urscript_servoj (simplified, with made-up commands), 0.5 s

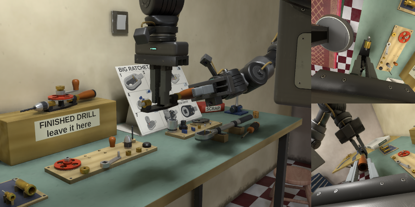R joints 71 45 -111 118 16 18 -104, 423 -23 895, -1 100 0, 96 1 -29, 25. L joints 116 13 -109 125 -65 13 112, 421 93 900, 1 0 -100, 100 2 1, 13. Torso joints 635. Camera -28 627 1033, 64 -74 -20, -76 -65 0
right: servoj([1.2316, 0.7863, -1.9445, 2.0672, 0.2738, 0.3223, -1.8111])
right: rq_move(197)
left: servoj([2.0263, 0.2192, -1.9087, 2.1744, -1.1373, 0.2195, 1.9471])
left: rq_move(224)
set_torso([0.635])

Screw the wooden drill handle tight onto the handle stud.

right: servoj([1.1544, 0.8036, -1.8239, 2.0709, 0.1883, 0.3224, -0.6002])
right: rq_move(216)
left: servoj([2.0285, 0.2223, -1.9068, 2.1775, -1.1365, 0.2199, 1.9472])
left: rq_move(241)
